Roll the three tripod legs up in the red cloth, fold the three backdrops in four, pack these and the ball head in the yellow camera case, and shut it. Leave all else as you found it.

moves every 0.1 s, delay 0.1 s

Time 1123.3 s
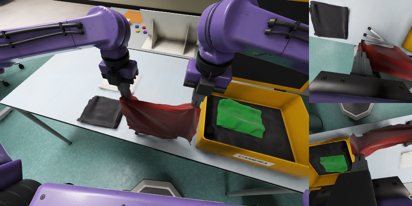C554 R534584309500600500404500527002e611546280 L479594325500600500596500473002e401544294 E506554

R502502501 L503500501
R503505502 L507500501
R504507503 L511501502
R506510505 L514501503
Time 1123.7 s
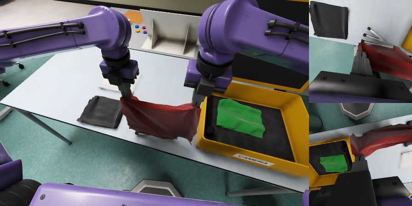C554 R535585309500600500404500527002e612547280 L480594325500600500596500473002e402544294 E506554

R507512506 L516502504
R508512508 L516502505
R507511508 L516502506e514501510
R507509509e503511502 L515501506
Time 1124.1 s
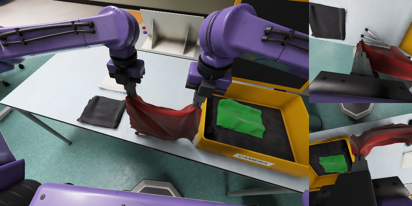C554 R537589311500600500404500527002e613550279 L485594327500600500596500473002e406543297 E506554

R506508509 L513501508
R506505510 L511500508
R506503510 L510500510
R506501510 L509500510500501500500
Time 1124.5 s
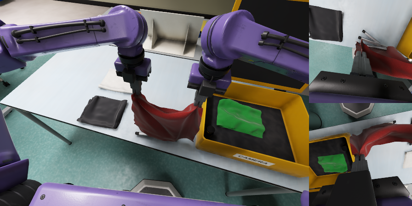C554 R539591314500600500404500527002e614553280 L489595329500600500596500473002e411543300 E506554

R506501511 L508500511
R506501512 L508500511
R506501513 L508499512
R506501513 L508499513
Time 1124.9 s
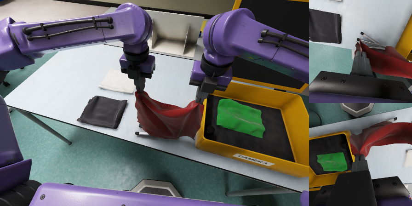C554 R541592318500600500404500527002e614554280 L492595332500600500596500472002e414543301 E506554

R506500513 L508499513
R506500514 L508499514
R506500514 L507499515
R506501515 L507499515
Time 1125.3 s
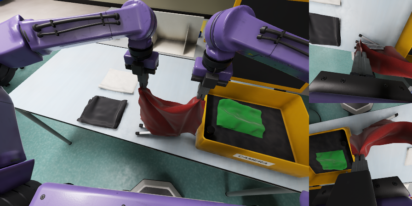C554 R543592322500600500404500527002e614554281 L495595337500600500596500472002e418543303 E506554

R506501515 L507499515
R506501516 L507499516
R506500516e496506506 L507499517
R505500516 L506499516e510505506
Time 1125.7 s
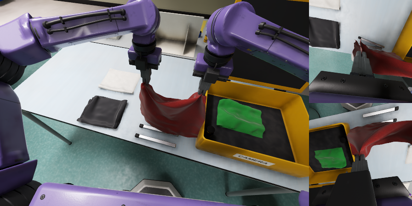C554 R545592326500600500404500527002e613555282 L497594341500600500596500472002e422543305 E506554

R504500514 L505499515
R503500511 L503499511
R502500508 L502499508
L501499504
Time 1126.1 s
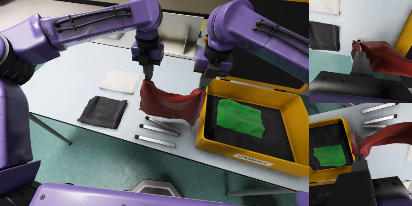C554 R546593332500600500404500527002e612557283 L499594347500600500596500472002e425545306 E506554

hold
hold
hold
hold
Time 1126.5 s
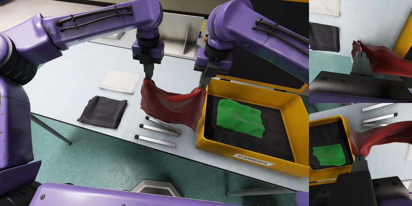C554 R547593333500600500404500527002e612557284 L499594348500600500596500472002e426545307 E506554

hold
hold
hold
hold
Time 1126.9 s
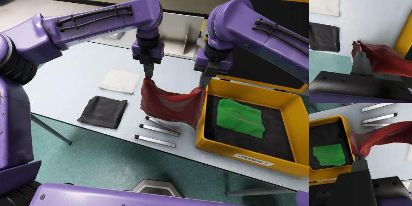C554 R547593333500600500404500527002e612557284 L499594348500600500596500472002e426545307 E506554

hold
hold
hold
hold
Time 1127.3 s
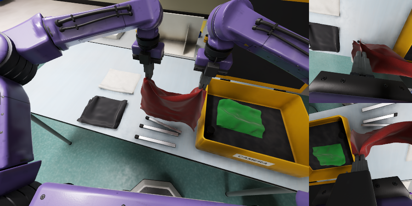C554 R547593333500600500404500527002e612557284 L499594348500600500596500472002e426545307 E506554

hold
hold
hold
hold
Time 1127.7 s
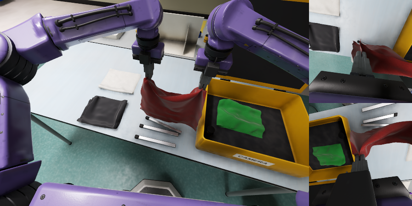C554 R547593333500600500404500527002e612557284 L499594348500600500596500472002e426545307 E506554

hold
hold
L500500499
R499499498 L499500498 B501500500
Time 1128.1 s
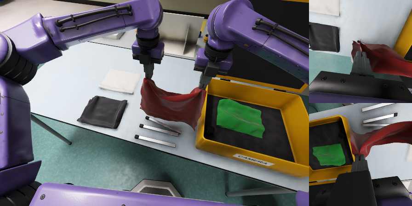C554 R547593333500600500404500527002e612557284 L499594348500600500596500472002e426545307 E506554

R499499497 L498500496 B503500499
R499500494 L499500495 B505500498
R499500493 L499500493 B507500497
R499500491 L499500491 B508500497
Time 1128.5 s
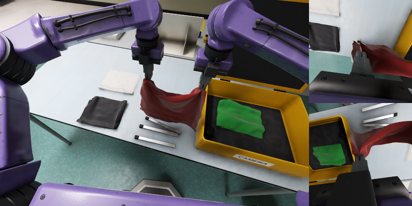C554 R546593332500600500404500527002e612557284 L499594347500600500596500472002e425545307 E506554

R498500490499499500500 L497499489500499500500 B509500497
R496500488 L496499487 B511500496
R495500486 L495499485 B512500496
R495500485500499500500 L495501484 B513500495
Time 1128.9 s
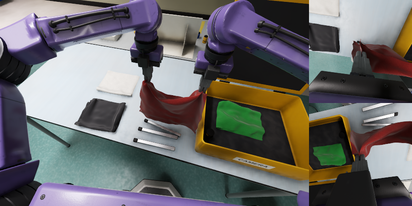C554 R546593329500600500404500527002e613556283 L498594344500600500596500473002e423544306 E506554

R495500484 L494501482499499500500 B514500495
R494499483500499500500 L494500481 B516500495
R494500482 L493499480500498500500 B516500495
R493500482500499500500 L493500480 B517500494
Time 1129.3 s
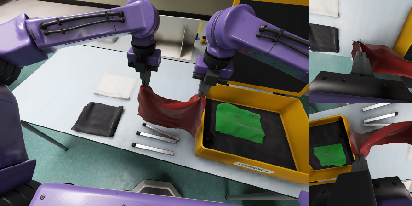C554 R544593324500600500403500526002e614555281 L496594338500600500596500474002e419543304 E506554

R493500481500498500500 L493500479e487500494 B517500494
R493500480 L493499478499499500500 B518500494
R493500480 L492500477499499500500 B518500494
R493500479499499500500e502499498 L492500477499498500500 B518500494
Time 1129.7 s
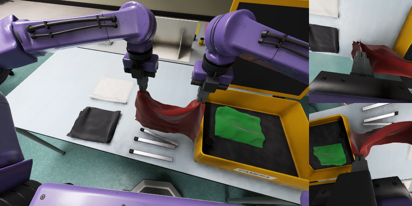C554 R542593318500600500403500524002e615554280 L494594331500600500597500475002e415542302 E506554

R493500480499499500500e501500499 L492500477 B517500494
R493500480499498500500 L492500477500498500500 B517500494
R494500480 L493499478 B517500494
R494499481500498500500 L493500479 B517500494
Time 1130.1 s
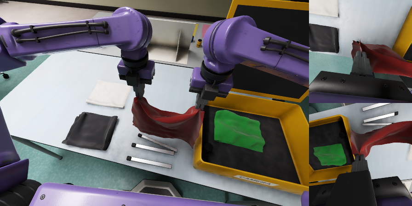C554 R539593311500600500403500523002e615554279 L491594324500600500597500477002e411541299 E506554

R494500482 L493500480499499500500 B516500494
R493500482500499500500 L493500480 B515500495
R494500483500499500500 L493500481500498500500 B514500496
R494499484500498500500 L494499482 B513500496
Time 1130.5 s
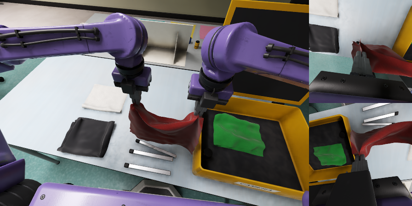C554 R537593305500600500402500522002e616552278 L489594317500600500598500478002e407540296 E506554

R495499486 L494499484500498500500 B512500496
R495500488 L495500486 B510500496
R496500490 L496500487 B509500497
R496500491500499500500 L496500489 B508500497
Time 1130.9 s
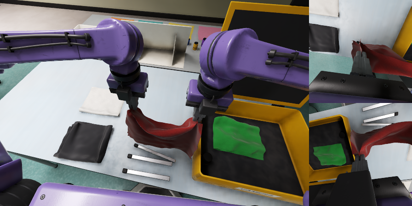C554 R536593300500600500402500520002e615551278 L487594312500600500598500480002e405539294 E506554

R497500492 L496500491500499500500 B506500498
R497500494 L497500494 B504500499
R498500496500499500500 L498500495 B503500500
R498499498 L498499496
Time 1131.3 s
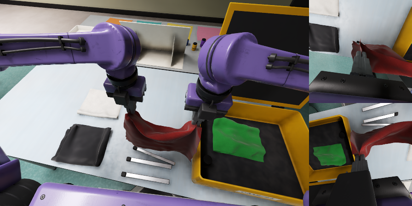C554 R535593298500600500402500519002e615550278 L486594309500600500598500481002e403539292 E506554

hold
hold
hold
L500500500
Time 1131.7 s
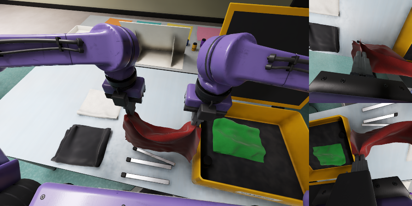C554 R534593297500600500402500519002e615550278 L485594308500600500598500481002e403539292 E506554

hold
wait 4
R499500500 L499500500
R498499500 L497500500
R496499501 L494501500
